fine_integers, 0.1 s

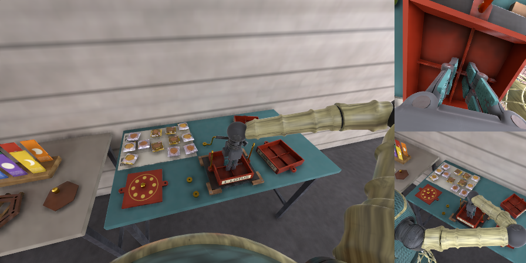R 571 -264 44, 0 0 -100, -100 -6 0, 21. Base. Head -10 41. Camera 133 -15 694, 74 -13 -66, -17 -98 0
57103,-26446,4391,22824,-21552,-16,2103,0,0,0,-1738,7216

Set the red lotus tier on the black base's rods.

57223,-26345,6967,22817,-21552,-6,2100,-3,0,3,-1714,7216
